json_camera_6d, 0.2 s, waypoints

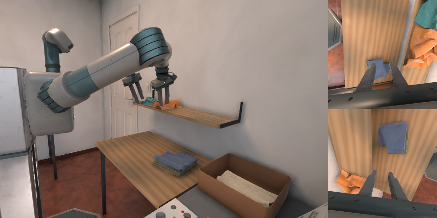R 2 -40 988, 6 80 60, -77 41 -48, 38. L -164 -67 1083, 29 89 36, 53 -46 71, 43. Base. Camera 564, 4 -98 -19
{"right": {"position": [0.002, -0.040, 0.988], "rotation": [0.631, 0.437, -0.641, -0.774, 0.414, -0.479], "gripper": 0.038}, "left": {"position": [-0.164, -0.067, 1.083], "rotation": [-0.796, 0.019, 0.605, 0.530, -0.459, 0.713], "gripper": 0.043}, "base": [0.000, 0.000, 0.000]}

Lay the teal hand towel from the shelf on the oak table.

{"right": {"position": [0.002, -0.040, 0.988], "rotation": [0.631, 0.438, -0.641, -0.774, 0.415, -0.479], "gripper": 0.038}, "left": {"position": [-0.164, -0.067, 1.082], "rotation": [-0.796, 0.019, 0.605, 0.530, -0.459, 0.713], "gripper": 0.043}, "base": [-0.030, 0.042, 0.061]}
